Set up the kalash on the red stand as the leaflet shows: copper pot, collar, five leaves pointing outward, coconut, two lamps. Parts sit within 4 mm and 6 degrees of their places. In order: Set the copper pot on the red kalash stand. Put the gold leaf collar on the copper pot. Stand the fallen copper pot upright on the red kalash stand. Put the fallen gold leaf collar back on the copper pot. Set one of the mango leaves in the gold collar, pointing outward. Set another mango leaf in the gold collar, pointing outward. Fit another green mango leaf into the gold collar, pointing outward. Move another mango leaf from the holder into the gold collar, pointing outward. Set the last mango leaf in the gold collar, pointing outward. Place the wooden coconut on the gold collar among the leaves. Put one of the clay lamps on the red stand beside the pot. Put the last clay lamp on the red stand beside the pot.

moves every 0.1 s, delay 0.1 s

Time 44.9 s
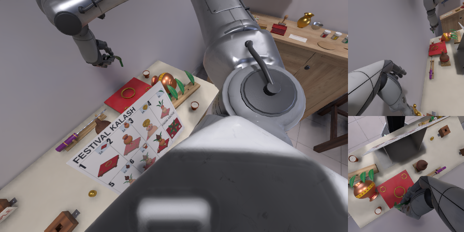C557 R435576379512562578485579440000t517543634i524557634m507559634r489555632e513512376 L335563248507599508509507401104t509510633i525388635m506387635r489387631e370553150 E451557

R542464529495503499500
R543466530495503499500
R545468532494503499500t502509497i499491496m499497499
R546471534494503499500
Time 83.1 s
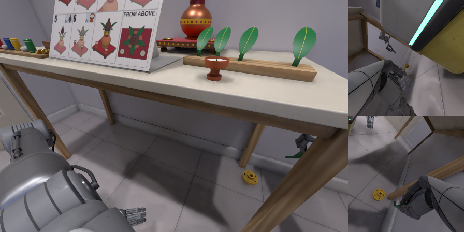C534 R647612356513597521416499554000t517543634i525556634m506559634r489555632e629549257 L452670308537583542409542497101t509508634i525392636m506389635r488389631e381569329 E538534

R500515500e499518501 L500514500e500515501
R500511499e500514501 L500510500e499511501
R500506499 L500506499
L500502499
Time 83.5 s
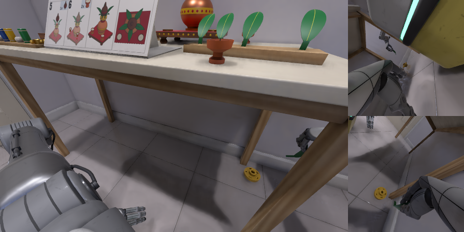C534 R647611356513597521416499554000t517543634i525556634m506559634r489555632e629548257 L452668308537583541409542497101t509508634i525392636m506389635r488389631e381568330 E538534

hold
hold
hold
hold
L510501510502500500500
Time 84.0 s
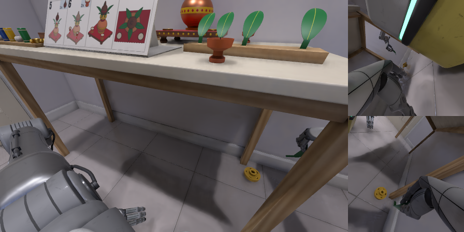C534 R647611357513597521416499554000t517543634i525556634m506559634r489555632e629549257 L452669308537583542409542497101t509508634i525392636m506389635r488389631e381568330 E538534

L520501521503501500500
L530501532505501500500
L537502539507501500500
L541502543508501500500
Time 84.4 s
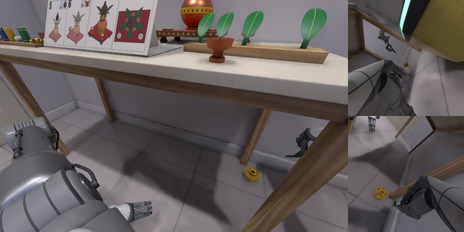C534 R647611357513597521416499554000t517543634i525556634m506559634r489555632e629549257 L460669316538581545409542500101t509508634i525392636m506389635r488389631e383569332 E538534

L542501545508501500500
L543501544507500500500e519513515
L545501541507499500500e522516516
L548500538506498500500
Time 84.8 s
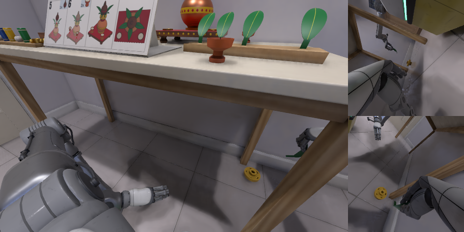C534 R647611357513597521416499554000t517543634i525556634m506559634r489555632e629549257 L478670336538576553409542506101t509508634i525392636m506389635r488389631e390574338 E538534

L551498534505497500500
L554497529505495501500
L557497524504494501500e531530510
L559496518502492501500e537532510
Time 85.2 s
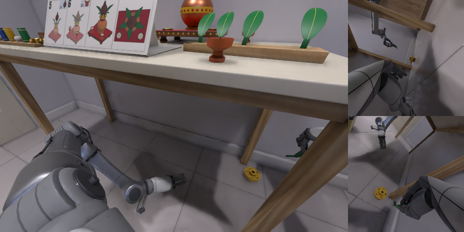C534 R647611356513597521416499554000t517543634i525556634m506559634r489555632e629549257 L500670352535572561409540505101t509508634i525392636m506389635r488389631e400584343 E538534

L561494514501491501500e542533509
L562493509500490502500e547534507
L563493506500489502500e553533506
L563493505499489502500e559531504
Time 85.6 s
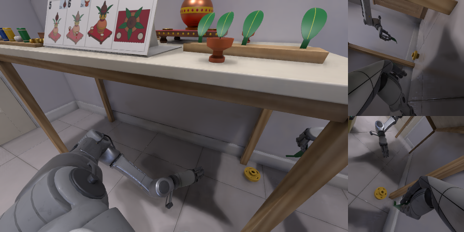C534 R647611356513597521416499554000t517543634i525556634m506559634r489555632e629549257 L526669359525572565408538493101t509508634i525392636m506389635r488389631e418597347 E538534

L563494505499489502500e563527501
L562493505497489502500e565521499
L564492505495490501500e566515498
L563492505491491502500e564508498
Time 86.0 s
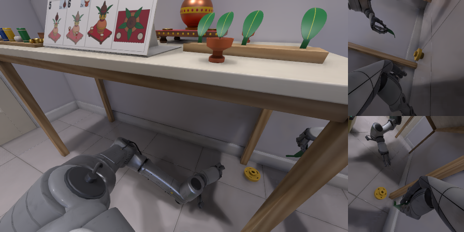C534 R647611356513597521416499554000t517543634i525556634m506559634r489555632e629549257 L553666362512574566409535477101t509508634i525392636m506389635r488389631e444609348 E538534

L563491506488492502500e564501497
L562491506484493502500e561494497
L562491507481494501500e559488496
L562491508477496500500
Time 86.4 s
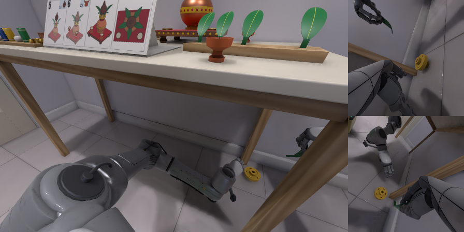C534 R647611356513597521416499554000t517543634i525556634m506559634r489555632e629549257 L579664365503585552412527461101t509508634i525392636m506389635r488389631e471609348 E538534

L562491508475496500500
L560494508475496500500
L554499507477497499500
L535509505485498498500
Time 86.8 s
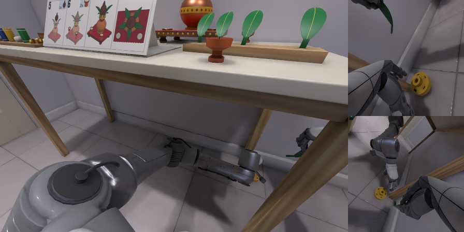C534 R647611356513597521416499554000t517543634i525556634m506559634r489555632e629549257 L606662367499598519415509449101t509508634i525392636m506389635r488389631e497601344 E538534

L515518502494499498500
L503515501
hold
hold
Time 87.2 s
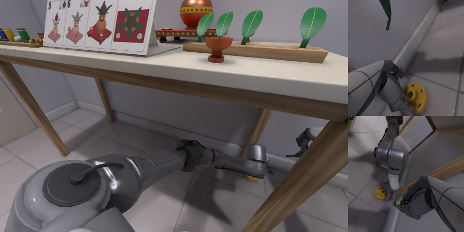C534 R647611356513597521416499554000t517543634i525556634m506559634r489555632e628549256 L616667368500600505416502447101t509508634i525392636m506389635r488389631e509599337 E538534

hold
hold
hold
hold
L500500501499500500500
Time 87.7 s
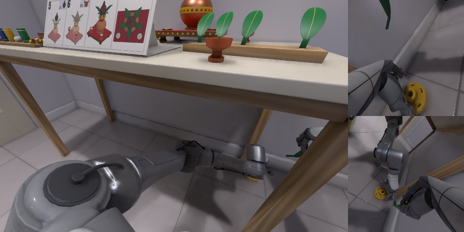C534 R647611356513597521416499554000t517543634i525556634m506559634r489555632e628549257 L616668368500600505416503446101t509508634i525392636m506389635r488389631e508599337 E538534

hold
hold
hold
L499510500501500500500t500498500m500502500r500501500
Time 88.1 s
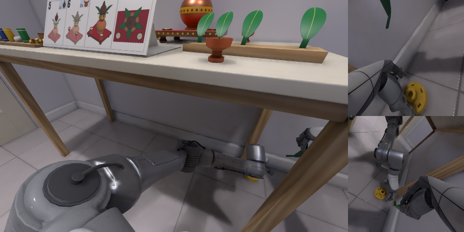C534 R647611356513597521416499554000t517543634i525556634m506559634r489555632e628549257 L616668368500600504416502446101t509508634i525392636m506389635r488389631e509599337 E538534

L498522501t501496500i500500499m500504500r500504500
L498527502t501496500i500500499m500504500r500505500
L499523501500499499500m500503500
L499513500
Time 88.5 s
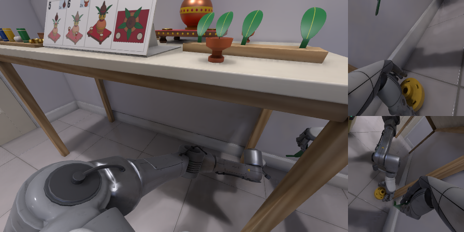C534 R647611356513597521416499554000t517543634i525556634m506559634r489555632e628549257 L615677369500600505416502446093t510504634i524396637m506393635r489393631e511602333 E538534

hold
Lt500498500i501492498
Lt500493501i500495499m500502500
Lt500498500i500494498r500501500
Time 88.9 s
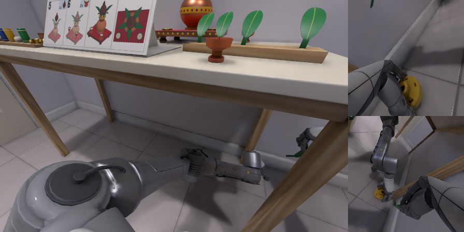C534 R647611356513597521416499554000t517543634i525556634m506559634r489555632e628549257 L615679369500600505416503446092t510503634i525393637m506394635r489394631e512603331 E538534

Lt501497500i500501499m500505500r500505500
Lt500497499i500502499m500505500
Lt501496500i500504500m500505500r500505500
Lt500501500i500505500m500501500r500505500
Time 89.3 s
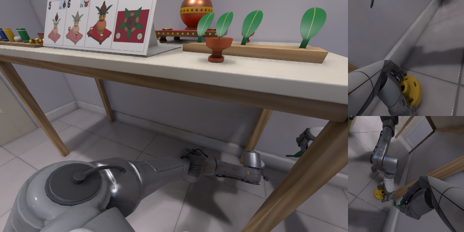C534 R647611356513597521416499554000t517543634i525556634m506559634r489555632e628549257 L615679369501600505416503446086t511499634i524393635m506398635r489398631e512603331 E538534

Lt500501500i500505500r500505500
Li500505500r500505500
Li500505500r500505500
Li500505500r500505500
Li500505500r500505500
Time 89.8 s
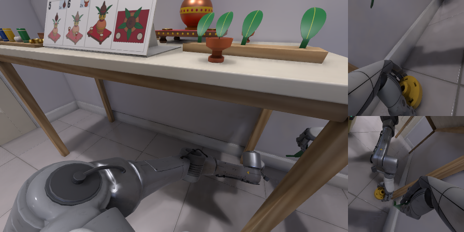C534 R647611356513597521416499554000t517543634i525556634m506559634r489555632e628549257 L615679369501600505416503446084t510500633i524401635m506399635r489406631e512603331 E538534

Lt501490501m500502500r500500499
Lt502470500i500512501m500508500r500499500
Lt503453494i499522499m500513499
Lt504450492i498528498m500515499r500505500
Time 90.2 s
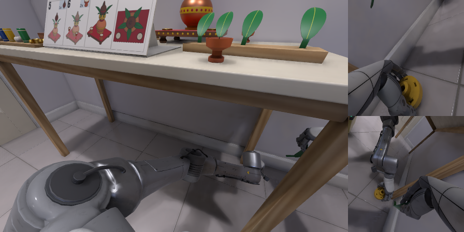C534 R647611356513597521416499554000t517543634i525556634m506559634r489555632e628549257 L615679369500600505416503446080t511497634i525402636m506400635r489405631e512603331 E538534

L499497500t503451491i498530497m500517498r500509500
L499486500t503452491e497494509
L499473499t503452490e492490516
R499498499 L498463499501501500500t503451490r501508500e489487520
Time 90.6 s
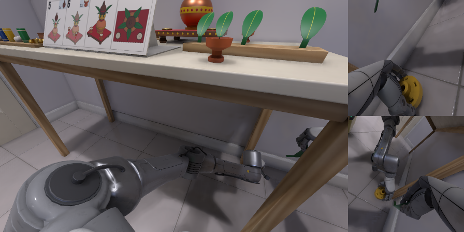C534 R647611356513597521416499554000t517543634i525556634m506559634r489555632e628549257 L615676369501600505416503446078t511496634i525403635m507400635r488407631e511602333 E538534

L494460498503501500500t503451491
L479466496509501501500t503451491
L461477493516502501500t503451491
L447490492521503501500t503451491m499516499
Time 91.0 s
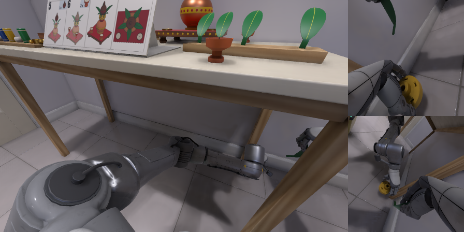C534 R647611356513597521416499554000t517543634i525556634m506559634r489555632e629549256 L609661368501599515415509448078t511497634i525403635m507400635r489407632e502599342 E538534

L441498491523504500500t503451491
L439502491523504500500t503450491e445516509
L439503492522504500500t503450491e447511507
L438503492519505500500t503450490e445508505
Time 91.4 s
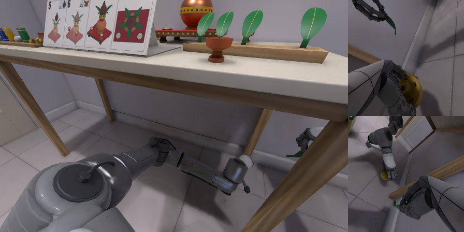C534 R647611356513597521416499554000t517543634i525556634m506559634r489555632e629549256 L584659365503588548413526458078t511497634i525403635m507401635r489407632e478606348 E538534

L438504493516506500500t503451490e443505503
L438505493513507499500t503451490e441500502
L438506493509508499500t503451491e439494501
L438506494506509499500t503451491e438488500
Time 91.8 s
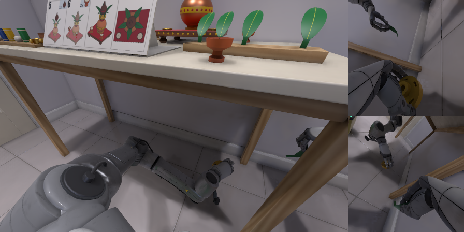C534 R647611356513597521416499554000t517543634i525556634m506559634r489555632e629549256 L558660362511575565410536474078t511497634i525403635m507401635r489407632e453608350 E538534

L438506495504510499500t503451491e437482499
L437507494502510499500t503450491e438477496
L438507494501510499500t503450491r501507499e441472494
L438506493501511499500t503450491e445469492
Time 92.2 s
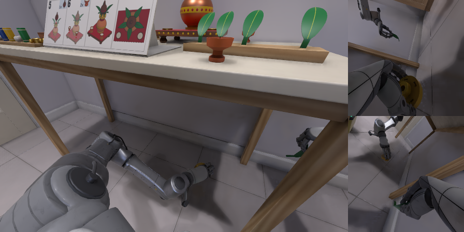C534 R647611356513597521416499554000t517543634i525556634m506559634r489555632e629549257 L532662360522571567408539489078t511497634i525403635m507401635r489407632e426600349 E538534

L438506492501510499500t503450491e450468490
L439506488500509499500t503450491r500506500e457468489
L441505484499508500500t503451491e463468489
L445505481498507500500t503451491e469471489
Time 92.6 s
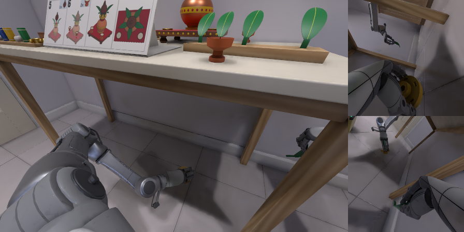C534 R647611356513597521416499554000t517543634i525556634m506559634r489555632e629549257 L507664355533570563409541503078t511497634i525403635m507401635r489407631e404586345 E538534

L450503479497505500500t503451491r501507500e476474490
L454502476496503500500t503451491
L458501473496502500500t503451491
L460501470495502500500t503451491
